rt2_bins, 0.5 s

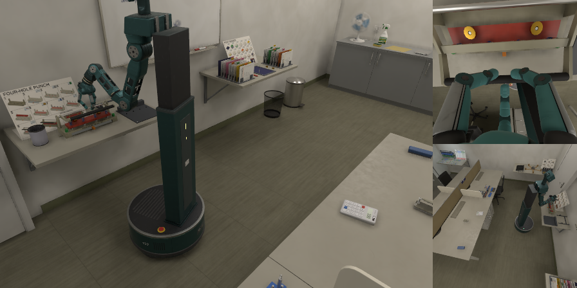R 466 38 161, 1 0 -100, -81 -59 -1, 27, tips 0 -22 152, 18 11 153, -19 11 152. Base. Camera -908 1329 950, 32 -79 -52, -92 -39 2

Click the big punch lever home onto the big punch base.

0 179 109 129 128 129 135 236 128 133 128 124 125 129 132 126 128 128 128 128
